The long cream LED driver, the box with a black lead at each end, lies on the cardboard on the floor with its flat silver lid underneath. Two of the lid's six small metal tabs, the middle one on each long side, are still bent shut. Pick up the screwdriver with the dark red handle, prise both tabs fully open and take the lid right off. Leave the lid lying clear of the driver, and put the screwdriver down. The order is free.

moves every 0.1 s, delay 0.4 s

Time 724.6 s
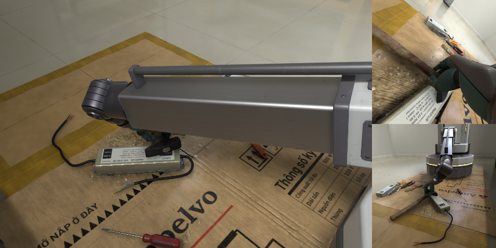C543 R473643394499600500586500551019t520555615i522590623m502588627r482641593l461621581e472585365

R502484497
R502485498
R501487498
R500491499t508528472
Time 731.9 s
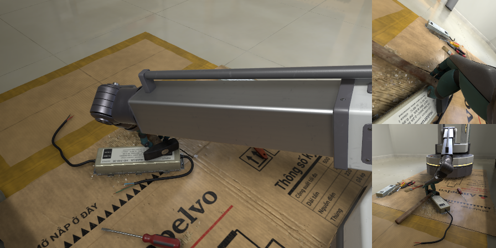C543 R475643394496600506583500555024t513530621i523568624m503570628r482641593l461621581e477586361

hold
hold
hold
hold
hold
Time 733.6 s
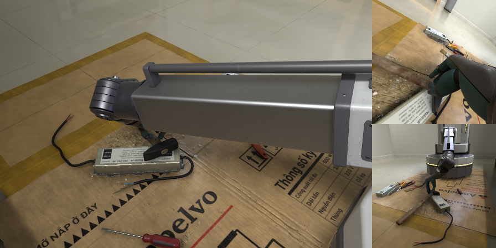C543 R475636393491599513583501555010t514536620i523563623m502559627r482641593l461621581e480579357

R500500500
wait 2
Rt501486502i498508501m502509500
Rt501474502
Ri498508500m502509500
Rt501485500i499508500m501509499
Ri500508500m500509499
Ri500508500m500509499
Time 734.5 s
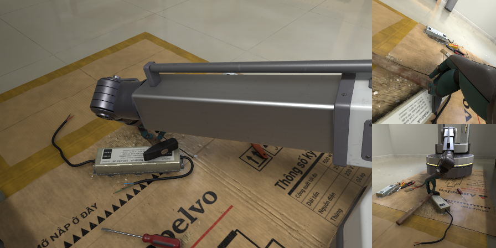C543 R475636393490599513583501555020t514530622i522566623m503563627r482641593l461621581e480579357

Ri500508500m500508498
Ri500508499m500508498
Rm500505497
hold
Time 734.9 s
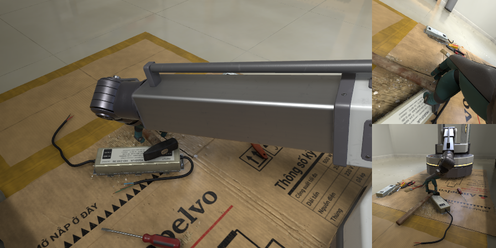C543 R475636393490599513583501555050t515511622i521576624m504574626r482641593l461621581e480579357

Ri501502500m500500499
hold
Ri500501500
R499501503496499502500
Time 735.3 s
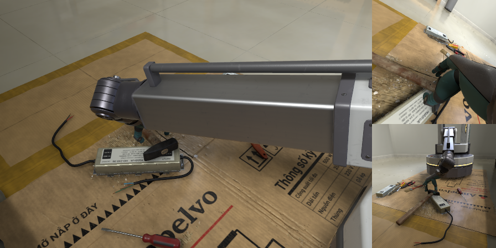C543 R475636393490599513583501555059t515510622i521585623m504583623r482641593l461621581e480579357

R497503506492499505500
R496504508488498507500
R496506509487498507500
R497508506490498506500
R498511504494499504500
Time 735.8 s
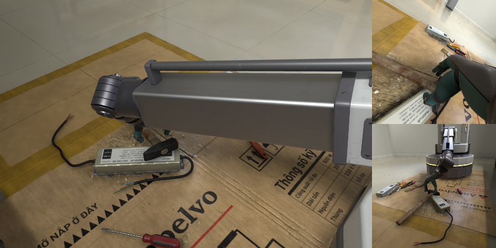C543 R474637394487599507583507556059t515510622i521586623m504583623r482641593l461621581e481578360

R499512501
R500512501
R500512500
R500511500
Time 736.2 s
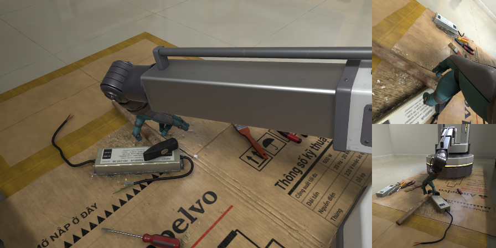C543 R472640396479598493580521556059t515510622i521586623m504583623r482641593l461621581e483578368

R500507500
hold
hold
hold
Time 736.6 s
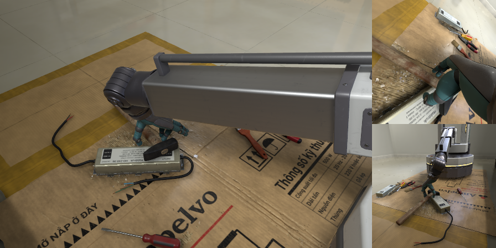C543 R472645396479597492580522556059t515510622i521586623m504583623r482641593l461621581e483583369

Rt500509500i500491501m500488501
Rt500526498i501486500m499492502
Rt501535496i501482500m499491502
Rt502539492i501484499m500489500
Rt503538488i500488499m500488499
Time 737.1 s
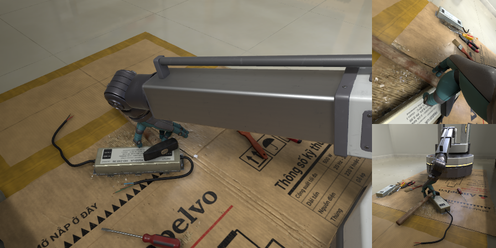C543 R472646396479597493580522556056t515512622i521585623m504580623r482641593l461621581e483583369

Rt504536485i499485498m501487498
Rt503535485i499483498m501485497
Rt502533485m501485496
hold
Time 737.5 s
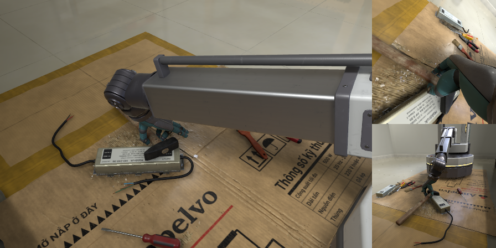C543 R472645396479597492580522556019t515538622i523574624m503570625r482641593l461621581e483583369

Rt501534483
Rm500487496
hold
hold
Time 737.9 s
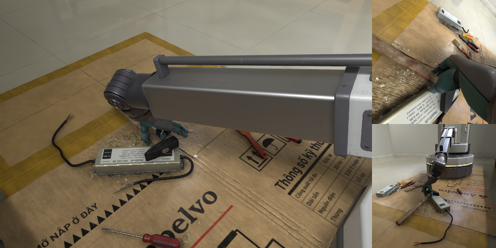C543 R472645396479597493580522556018t515538623i523573624m504568626r482641593l461621581e483583369

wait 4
R501497499501500499500
R501493499503500499500
R500489499504500500500
R499487499504500500500
R500486500504500500500
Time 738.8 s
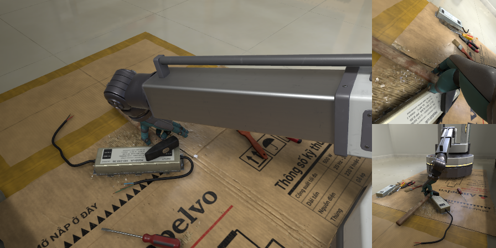C543 R472645396479598493580521556018t514538623i523573624m503569626r482641593l461621581e483583369

R500485500504500499500
R500486500504501499500
R500488500503501500500
R501492500502500500500
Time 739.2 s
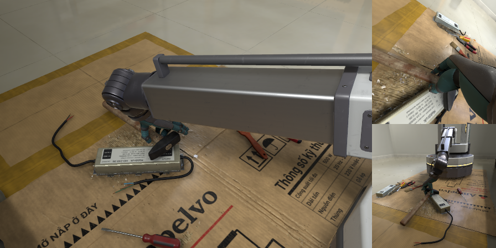C543 R472641396479598499580518557017t511539623i523572624m503570626r482641593l461621581e483580366

hold
R500498500
hold
hold
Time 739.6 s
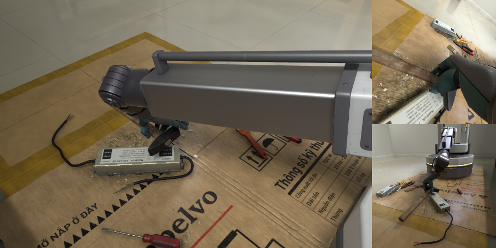C543 R472637396480598503581515557017t510538623i523572624m502569626r482641593l461621581e483577364

hold
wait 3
R496497498499497500500
R491495495498493500500
R487496493498490501500
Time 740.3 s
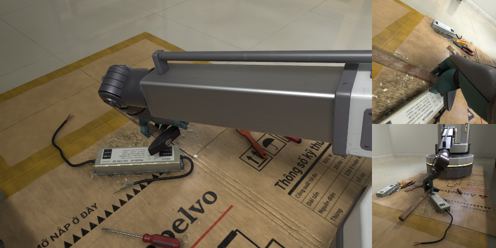C543 R472637396480598504581515557017t510538623i523572624m502569626r482641593l461621581e483577363

R486498493498489501500
R485499492499489501500
R485499492499490501500
R485499492499490501500
R486499493499489501500
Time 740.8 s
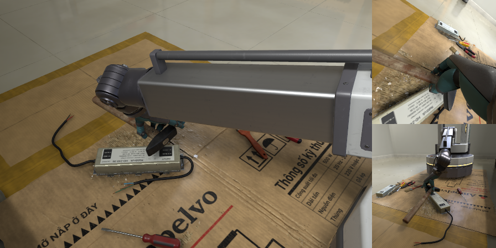C543 R468636394479598499574517565017t510539623i523572624m502569626r482641593l461621581e481576362

R486498493499489502500
R486498492499489502500
R486498492499489501500
R486499492499489501500
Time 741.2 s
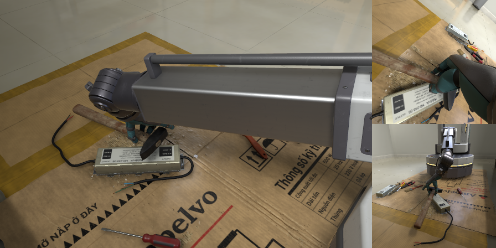C543 R462637390478597494563518575017t510539623i523572624m502569626r482641593l461621581e479576359

R486499492499490501500
R486499492499490501500
R487498492499489501500
R487498492499489502500
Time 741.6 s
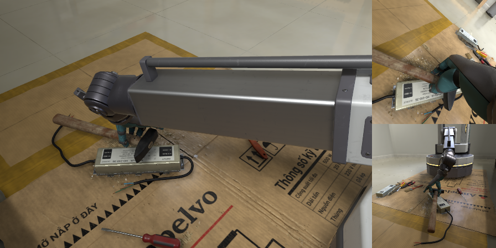C543 R456637387478597489550521584017t510539623i523572624m502570626r482641593l461621581e477576356

R487498492499489502500
R487499492499489501500
R488499492499490501500
R488498492499490501500
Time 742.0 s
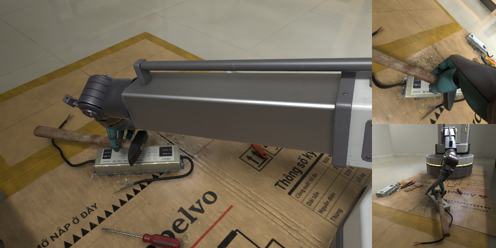C543 R450637384479596484536523590017t510539623i523572624m502570626r482641593l461621581e476576354

R489498492499490501500
R489498493499490502500
R492498495500492501500
R494498496500495501500
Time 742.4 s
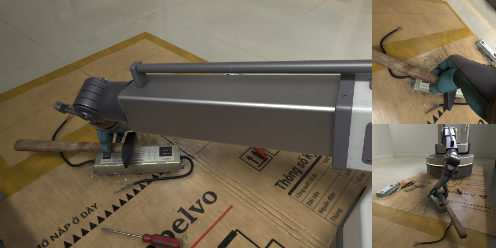C543 R445638380480596480522525594017t510539623i523572624m502570626r482641593l461621581e474577353

hold
hold
R500497501500500500500
hold
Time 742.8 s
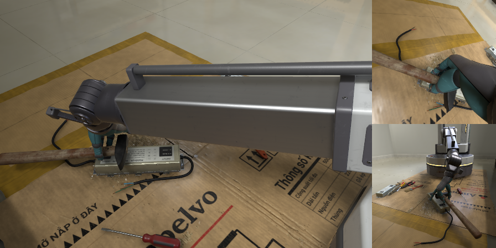C543 R441638377481595476509526596017t510539623i523572624m502570626r482641593l461621581e473577352

hold
R501498500
hold
hold
hold
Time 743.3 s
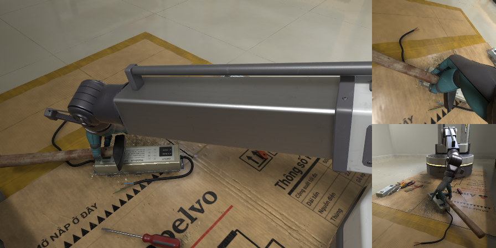C543 R440638377481595476508526596017t510539623i523572624m502570626r482641593l461621581e473577352

R501498500501500503500
R502498499501500506500
R503498499501500507500
R503498499501501508500
R503498499501501508500
R503498499501501508500
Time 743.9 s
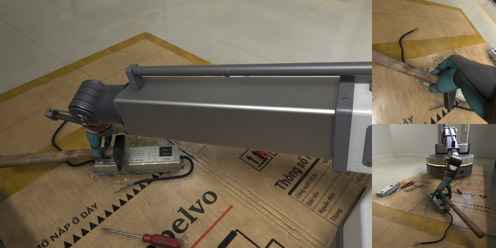C543 R440638377478595477507525596017t510539623i523572624m502570626r482641593l461621581e475577351

R503498499501500507500
R503499499501500507500
R502501499501501505500
R502503499501501503500
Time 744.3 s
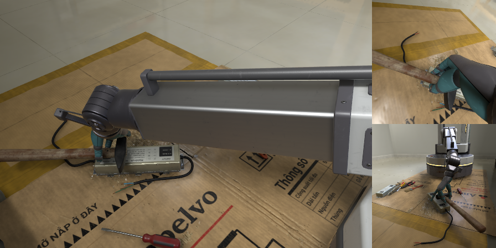C543 R441638376468592478505525597017t510539623i523572624m502570626r482641593l461621581e482579350

R501504500
R500503500
R500501500
hold
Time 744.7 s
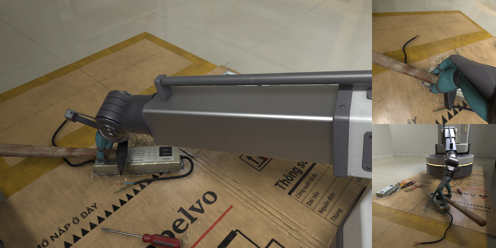C543 R441639376460589480504524597017t510539623i523572624m502570626r482641593l461621581e486581348

Rt510533484
Rt511533484
Rt512533484
hold
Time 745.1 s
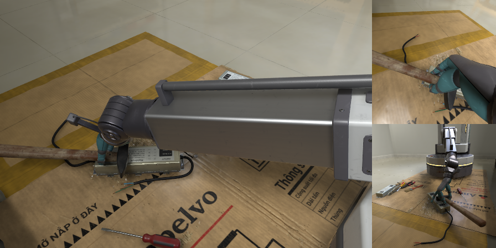C543 R442641376459589480504523597017t510539623i523572624m503570626r482641593l461621581e486582348

Rm501487496
Rt507534483m501489496
hold
hold
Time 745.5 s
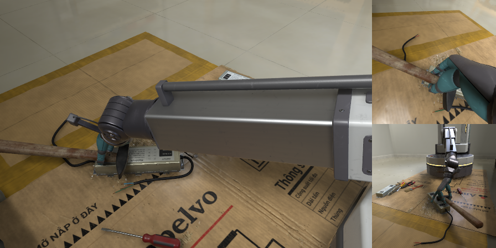C543 R442641376460589480504523597017t513538624i523572624m503568626r482641593l461621581e486583348

R500497501500498501500
R500497502500497501500
R500497502500497500500
R500498502500497500500
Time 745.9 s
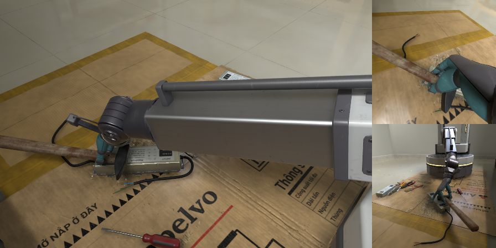C543 R442641376460589480504524597017t514538624i523572624m503568626r482641593l461621581e486583348

R500499503
R500500504500499500500
R500500503
hold
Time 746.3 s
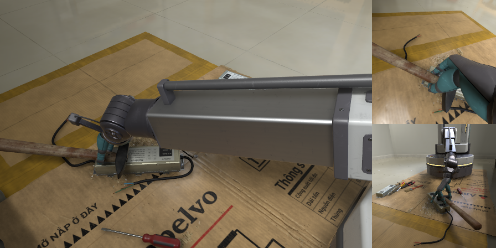C543 R441641376460589478500524597017t514538624i523572624m503568626r482641593l461621581e486583349

hold
Rt505520491i500498500m500505500
Rt506488499i500502500m500510500
Rt506482499i500504500m500511499
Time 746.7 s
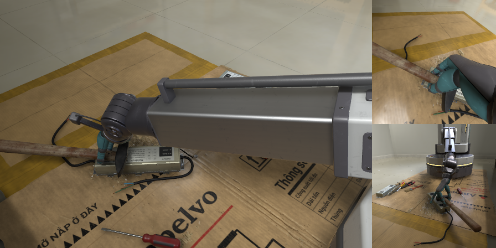C543 R441641377460589478499524597017t514538624i523572624m503567625r482641593l461621581e486583351

Rt506482500i499502500m500512500
R500502500t500489500i499500500m499510500
Rt496496499m499505501
Rt495499499i500498500m499500502
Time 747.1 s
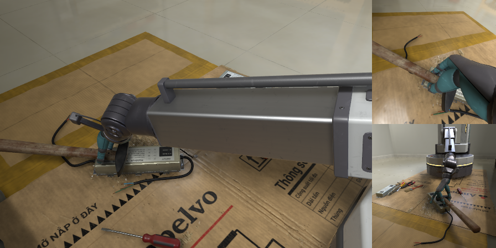C543 R441641377460589478499524597024t517534623i523575624m503572625r482641593l461621581e486583351

Rm499493502
Rm499491502
Rt499500500m499491501
Rm500490499
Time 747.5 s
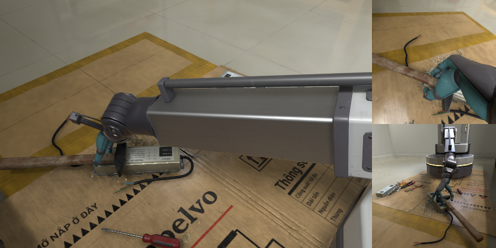C543 R441641377460589478499523597041t518520623i522575624m503577624r482641593l461621581e486583351

Rm500492498
Rm500498498
Rm500507498
Rm501509498
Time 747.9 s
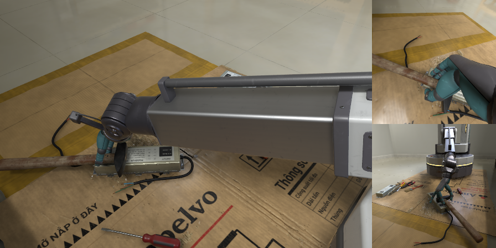C543 R441640378460589479499523597038t516520622i523574624m503571627r482641593l461621581e486583351

Rm502509499
Rm502512500
Rm501510502
R501500500m500503503
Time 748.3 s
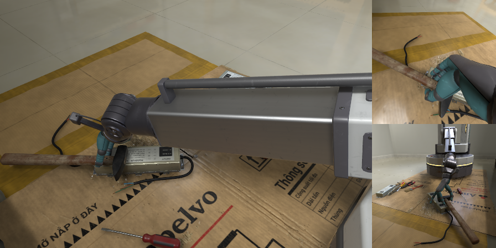C543 R441641377460589478499523597037t515520622i523574624m503569624r482641593l461621581e486583350

R503501501m498493502
R505501502m496491501
Rm495491501
R502502501m496493501
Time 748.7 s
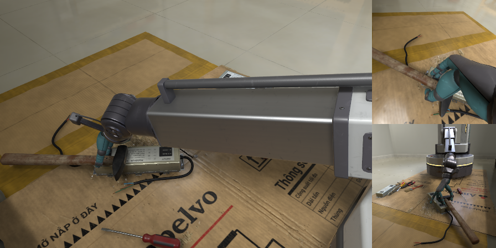C543 R441641377460589478499523597041t515520622i523574624m505577624r482641593l461621581e486583350

R501501500m498499501
Rm501507501
Rt500493500m504509499
Rt500511499m505509499
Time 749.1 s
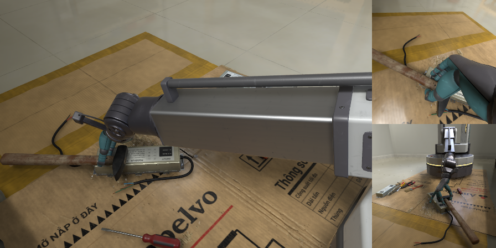C543 R443641378460589478499523597036t515520622i523574624m501567625r482641593l461621581e488583351

Rt501525496m505509498
Rm505510499
Rm502509500
Rt501517494m498500501
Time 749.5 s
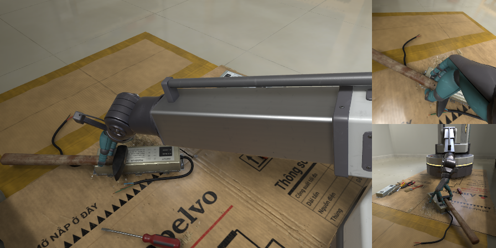C543 R443641378460589478499523597039t515518622i523574624m503569625r482641593l461621581e488583351

R500501501t499514495m496495502
Rt498512495m494491502
Ri500498500m495491502
Ri501496500m495490501
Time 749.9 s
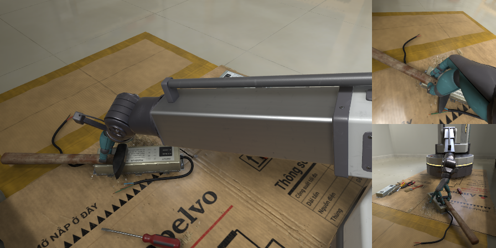C543 R443641377460589478499524597024t516539620i523574624m508580624r482641593l461621581e488583351

Ri500498500m497486499
Rt501509496i500501500m498484496
Ri500501500m499488496
Rt503510496i500501500m501493497
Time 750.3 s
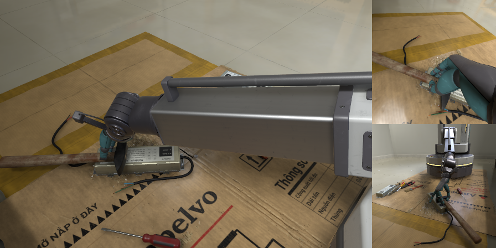C543 R443640378460589478498523597017t514543619i523574624m503576627r482641593l461621581e488583351

Rt502491500i498508499m500500498
Rt507481501m500505499
Rt508481501i498508499m499509500
Rt504488501m499514502
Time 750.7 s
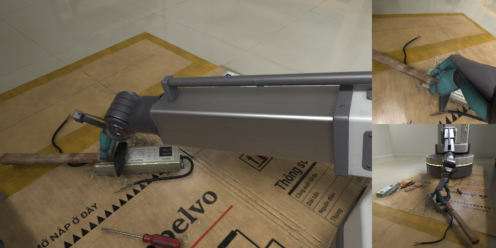C543 R443640378460589479498523597017t514542619i523574624m499574627r482641593l461621581e488583351

Rt498496500m498513502
Rm498512502
Rt497500500m497511502
hold
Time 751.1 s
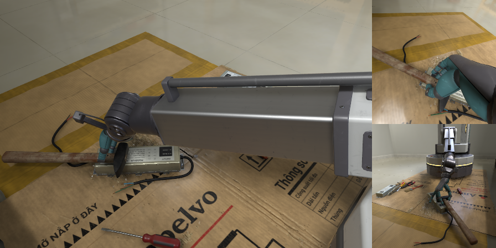C543 R443641378460589478499523597038t521525620i521582623m501574625r482641593l461621581e488583351

Rm496510502
Rm496511501
Rm496512501
Rm496514501
Rm497514501
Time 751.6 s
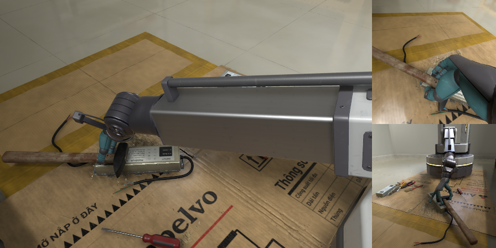C543 R443640378460589478499523597041t518523620i521583623m500576626r482641593l461621581e488583351

Rm498515501
hold
Rm499515501
Rm499515501
hold
R500503500
R500498500
R500491501m497514501
R500486501m497509501
R500482501m501497499
R500481500m504496499
R500481500m505498498
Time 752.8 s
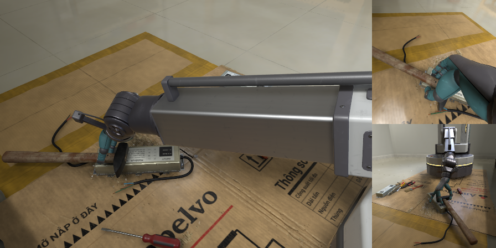C543 R443639377461589478499523597046t518523620i521583623m500586627r482641593l461621581e488581351

R500484500m504498498
R500488500m502497498
R500492500m501496498
hold
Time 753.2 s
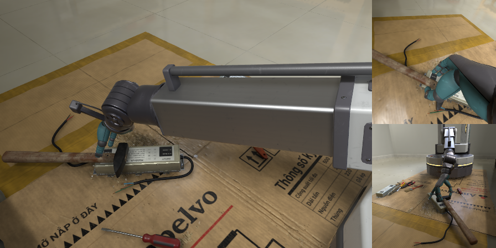C543 R443632378460589478499524597047t518523620i521583623m501587626r482641593l461621581e488574351

Rm500498499
hold
Rt499497500i500501500m500501499r501493508l503496505
Rt498492502m500501500r503481517l506492509
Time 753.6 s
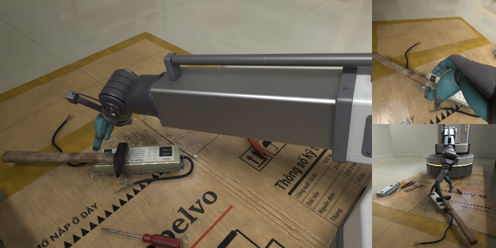C543 R443627378460589478499524597045t518523620i521583623m504584624r482641593l461621581e488571351

Rt498488502i500502500m500503500r504475521l507490511
Rt498486501i500503500m500506500r504476517l506489510
Rt499486500i500506500m500509500
Rt499486500i500509499m500510500r501489505l503492506
Rt500487500i500512498m500511500
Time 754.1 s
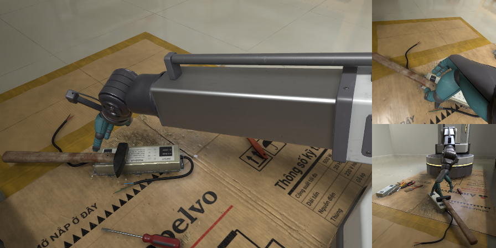C543 R443627378460589478499524597053t517517622i521584623m504584623r485625608l467614589e488571351

Rt500487500i500512497m500511500l501497502
Rt500490500i500510497m500510500r500498501l501498501
Rt500494500
hold
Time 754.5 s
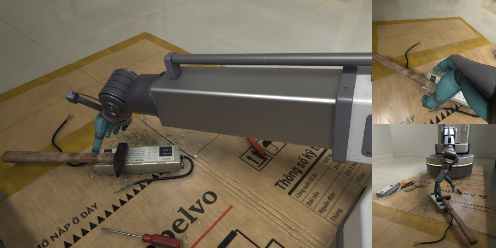C543 R443627378460589478499524597080t515500622i521593622m504595623r487608619l471604597e488571351

R502500501500500499500t500503500i500497501m501497500r500497500l500498501
R508500503502499496500i500499501m501500500r500495500l500497502
R515500505504498493500t500516502i500493502m500496500l500497502
R523500506507497489500t500501500i500499501m500499500r500500499l500500501
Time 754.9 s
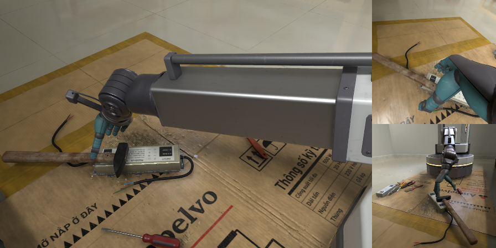C543 R443627378460589478499524597093t515490622i521603619m503605623r487606620l472602598e488571351

R528501507508496486500t500505501i500497501r500499500l500499501
R531501507509496485500t501520500i500490502m500494501
R531502508509496485500t500497499i500501500m500499500
R531503508509496485500
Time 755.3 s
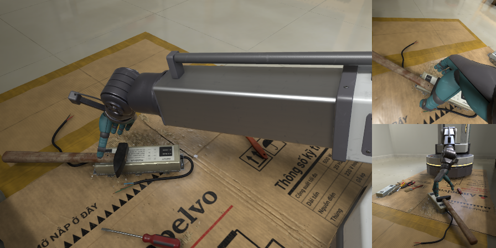C543 R449628380469594482498518598085t515500623i521598621m504602623r487601619l472599600e490570350

R527507507508497486500m500502499
R517514504506498491500
R508521502503499495500
R502523500
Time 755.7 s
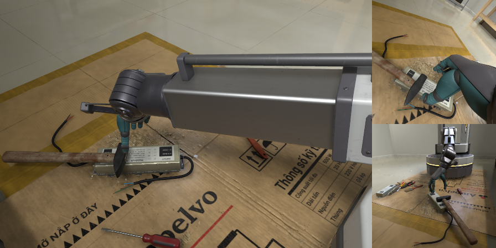C543 R463629383491599493495506600083t515501623i521597621m504600623r487601620l472598600e494571348

R500522500
R500520500
R500515500
R500508500
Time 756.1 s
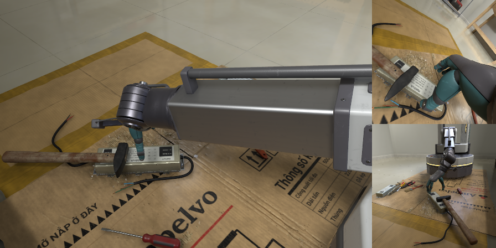C543 R468636384500600499493502600090t515495622i521599620m504601623r487601620l472598600e495578347

hold
hold
hold
hold
